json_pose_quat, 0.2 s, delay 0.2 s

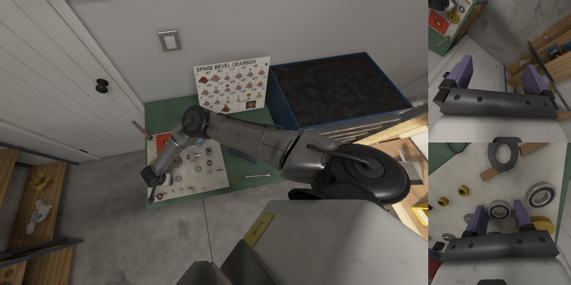R 452 63 845, -1 0 -100, 78 63 0, 52. L 487 395 1433, 0 0 -100, 0 100 0, 94. Base. Head -47 68. Camera 198 -42 1627, 25 -28 -93, -74 -68 0
{"right": {"position": [0.452, 0.063, 0.845], "rotation": [0.003, -0.431, -0.902, 0.001], "gripper": 0.052}, "left": {"position": [0.487, 0.395, 1.433], "rotation": [0.000, 0.000, 1.000, 0.000], "gripper": 0.094}, "base": [0.000, 0.000, 0.000], "head": [-0.829, 1.187]}

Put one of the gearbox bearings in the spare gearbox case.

{"right": {"gripper": 0.034}, "left": {"position": [0.486, 0.395, 1.433]}}
